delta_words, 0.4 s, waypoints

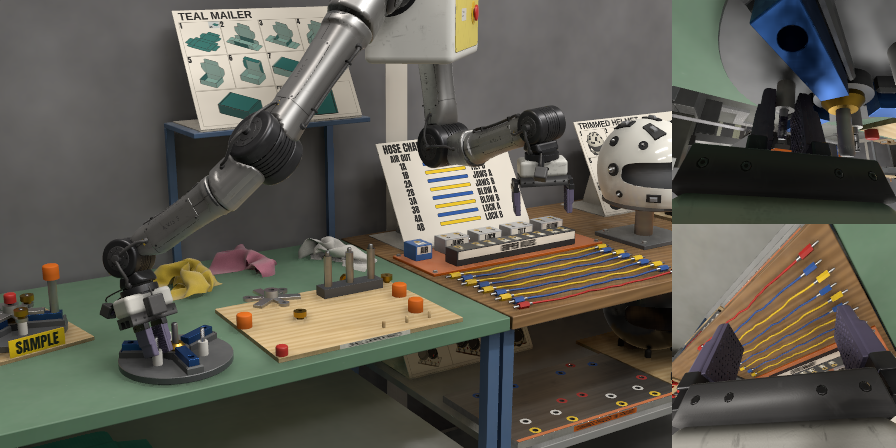R 422 451 1875, 5 100 3, -100 5 5, 94. L -335 625 1561, 29 91 -29, 71 0 70, 19. Base. Camera 672, 0 25 97, 100 2 0

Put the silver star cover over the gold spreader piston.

R right 0 L right 1 up 1 near 1 tipaway 0 open 12 B500500500
